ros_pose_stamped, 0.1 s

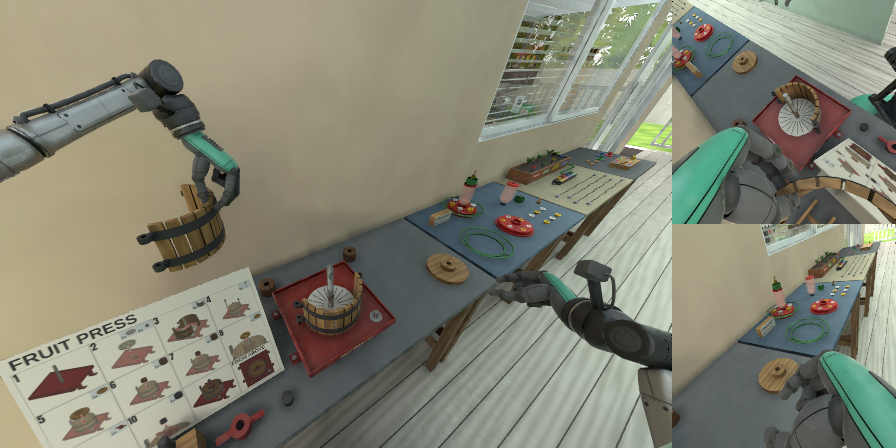R 397 -394 269, 59 48 -65, 64 -77 1, 19, tips 15 23 124, 15 71 126, 7 44 74, -10 40 66, -21 39 60. L 523 226 434, -22 29 -93, -14 93 33, 6, tips 15 -34 125, 24 -55 125, 6 -56 125, -10 -43 56, -22 -42 51. Base. Camera 93 -6 675, 81 -5 -58, -6 -100 0
right_pose: {position: {x: 0.3973, y: -0.3939, z: 0.2693}, orientation: {x: -0.853, y: -0.311, z: -0.397, w: 0.139}}
right_gripper: {position: 0.0192}
right_thumb: {thumb_x: 0.0154, thumb_y: 0.0230, thumb_z: 0.1242}
right_index: {index_x: 0.0152, index_y: 0.0706, index_z: 0.1257}
right_middle: {middle_x: 0.0066, middle_y: 0.0437, middle_z: 0.0737}
right_ring: {ring_x: -0.0102, ring_y: 0.0399, ring_z: 0.0661}
right_little: {little_x: -0.0213, little_y: 0.0391, little_z: 0.0596}
left_pose: {position: {x: 0.5232, y: 0.2262, z: 0.4343}, orientation: {x: 0.089, y: -0.978, z: -0.160, w: 0.100}}
left_gripper: {position: 0.0065}
left_thumb: {thumb_x: 0.0146, thumb_y: -0.0339, thumb_z: 0.1246}
left_index: {index_x: 0.0244, index_y: -0.0551, index_z: 0.1250}
left_middle: {middle_x: 0.0058, middle_y: -0.0557, middle_z: 0.1254}
left_ring: {ring_x: -0.0102, ring_y: -0.0429, ring_z: 0.0562}
left_little: {little_x: -0.0218, little_y: -0.0419, little_z: 0.0510}
base: {forward: 0.0000, left: 0.0000, turn_left: 0.000}

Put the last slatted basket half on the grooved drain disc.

right_pose: {position: {x: 0.3970, y: -0.3939, z: 0.2694}, orientation: {x: -0.852, y: -0.311, z: -0.397, w: 0.139}}
right_gripper: {position: 0.0189}
right_thumb: {thumb_x: 0.0155, thumb_y: 0.0231, thumb_z: 0.1242}
right_index: {index_x: 0.0152, index_y: 0.0707, index_z: 0.1257}
right_middle: {middle_x: 0.0065, middle_y: 0.0442, middle_z: 0.0733}
right_ring: {ring_x: -0.0103, ring_y: 0.0398, ring_z: 0.0661}
right_little: {little_x: -0.0211, little_y: 0.0387, little_z: 0.0595}
left_pose: {position: {x: 0.5383, y: 0.2066, z: 0.4269}, orientation: {x: 0.178, y: -0.966, z: -0.150, w: 0.115}}
left_gripper: {position: 0.0000}
left_thumb: {thumb_x: 0.0164, thumb_y: -0.0564, thumb_z: 0.1163}
left_index: {index_x: 0.0214, index_y: -0.0459, index_z: 0.1212}
left_middle: {middle_x: 0.0052, middle_y: -0.0435, middle_z: 0.1191}
left_ring: {ring_x: -0.0106, ring_y: -0.0425, ring_z: 0.0558}
left_little: {little_x: -0.0213, little_y: -0.0414, little_z: 0.0518}
base: {forward: 0.0001, left: 0.0000, turn_left: 0.000}
